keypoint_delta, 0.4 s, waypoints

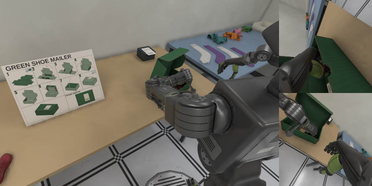R 571 517 810, 0 100 -1, -57 1 82, 60, tips 15 9 124, 21 84 125, 4 85 125, -13 85 122, -28 87 109. L 339 702 919, -38 85 38, -71 0 -70, 14, tips 15 -29 124, 21 -57 125, 4 -58 124, -12 -56 121, -28 -56 109. Base. Camera 1516, 8 66 75, 99 -12 0

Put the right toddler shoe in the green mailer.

R500500500502499496496499503t500500500i500500500m500500500r500500500l501500500 L500509499510500509491500490t501486496i499507498m500502499r500500500l500500500 B500500500
